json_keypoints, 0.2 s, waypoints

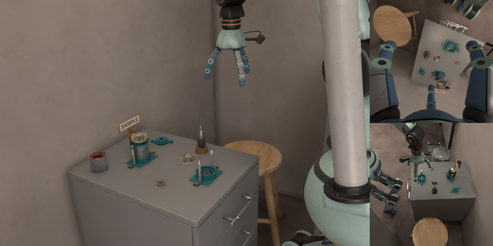R 397 -117 307, -1 0 -100, 0 100 0, 142, tips 0 -82 147, 71 41 147, -71 41 147. Base. Camera -290 747 624, 67 -63 -40, -70 -71 -6
{"arm": {"points": [398.3, -117.3, 427.3, 397.3, -197.9, 307.0, 397.4, -35.8, 307.6], "thumb": [0.0, -81.8, 146.7], "index": [70.7, 40.8, 146.7], "middle": [-70.7, 40.8, 146.7]}, "base": [0.0, 0.0, 0.000]}

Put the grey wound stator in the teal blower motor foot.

{"arm": {"points": [398.2, -117.3, 402.3, 397.2, -197.9, 282.0, 397.4, -35.8, 282.6]}, "base": [-0.2, -0.2, 0.000]}
